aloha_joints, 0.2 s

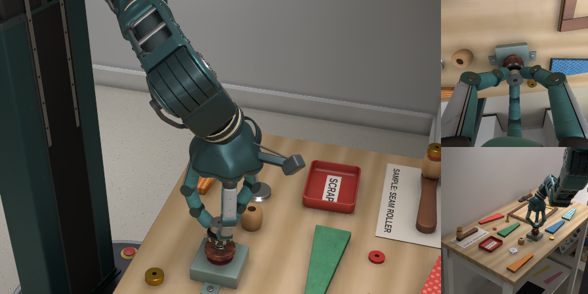R joints 41 40 48 34 -99 73, 486 -277 88, -2 -6 -100, -37 -93 7, 20, tips 0 -17 151, 16 9 152, -16 9 152. Torso joints 835. Base. Camera 853 -910 707, -42 72 -56, 86 50 0
[0.707, 0.691, 0.842, 0.601, -1.729, 1.274, 0.13, 0.000, -0.017, 0.151, 0.016, 0.009, 0.152, -0.016, 0.009, 0.152, 0.835, 0.000, 0.000, 0.000]

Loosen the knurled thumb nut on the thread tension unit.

[0.666, 0.781, 0.679, 0.411, -1.885, 0.788, 0.12, 0.000, 0.010, 0.135, -0.019, -0.011, 0.124, 0.017, -0.010, 0.125, 0.835, 0.000, 0.000, 0.000]
